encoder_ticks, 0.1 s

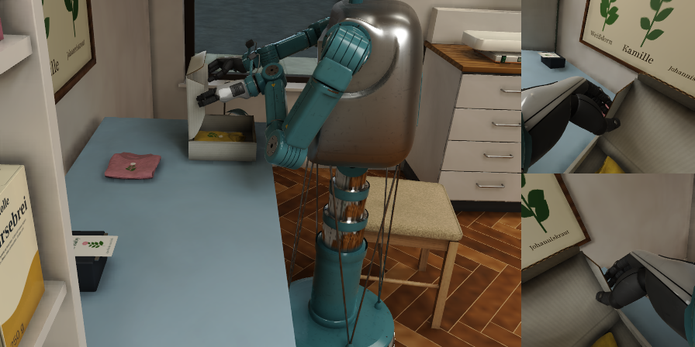R joints 55 63 -76 123 -4 -48 153, 530 -194 205, 53 70 -47, 80 -60 0, 23, tips 15 30 124, 21 69 126, 4 66 125. L joints 27 3 -61 116 -47 -103 133, 467 28 205, 82 -32 -47, -36 -93 1, 22, tips 15 -30 124, 21 -69 125, 4 -66 125. Torso joints 356. Base. Camera -11 1495 710, 18 -88 -44, -97 -22 5
2679,2767,1183,3451,1999,1505,3791,23,15,30,124,21,69,126,4,66,125,2353,2083,1352,3370,1508,877,3562,22,15,-30,124,21,-69,125,4,-66,125,356,0,0,2048

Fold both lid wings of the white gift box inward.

2689,2789,1178,3431,2020,1605,3765,29,15,25,124,22,72,124,4,68,125,2347,2119,1354,3405,1550,924,3545,30,15,-25,124,21,-73,124,4,-71,125,356,0,0,2048
